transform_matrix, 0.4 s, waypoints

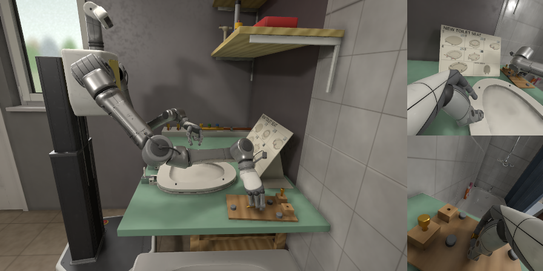R 688 -502 793, 21 -8 -97, -21 -98 4, 1, tips 18 38 122, 19 64 123, 6 47 76, -11 43 68. L 518 -27 894, -11 -70 -71, -99 15 0, 16, tips 15 -28 135, 16 -73 136, 7 -47 80, -11 -43 72. Base. Camera 329 -1107 1281, 20 93 -30, 98 -21 2
right matrix: 0.954 -0.210 0.214 0.688 -0.196 -0.977 -0.085 -0.502 0.227 0.039 -0.973 0.793; gripper: 0.001; thumb: 0.018 0.038 0.122; index: 0.019 0.064 0.123; middle: 0.006 0.047 0.076; ring: -0.011 0.043 0.068
left matrix: -0.100 -0.989 -0.106 0.518 -0.700 0.146 -0.699 -0.027 0.707 0.004 -0.707 0.894; gripper: 0.016; thumb: 0.015 -0.028 0.135; index: 0.016 -0.073 0.136; middle: 0.007 -0.047 0.080; ring: -0.011 -0.043 0.072
base: 0.000 0.000 0.000

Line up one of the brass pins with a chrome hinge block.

right matrix: 0.954 -0.210 0.214 0.688 -0.196 -0.977 -0.085 -0.502 0.227 0.039 -0.973 0.796; gripper: 0.000; thumb: 0.019 0.051 0.117; index: 0.021 0.052 0.118; middle: 0.007 0.047 0.071; ring: -0.011 0.044 0.063
left matrix: -0.101 -0.989 -0.106 0.518 -0.700 0.146 -0.699 -0.027 0.707 0.004 -0.707 0.894; gripper: 0.015; ring: -0.011 -0.044 0.071
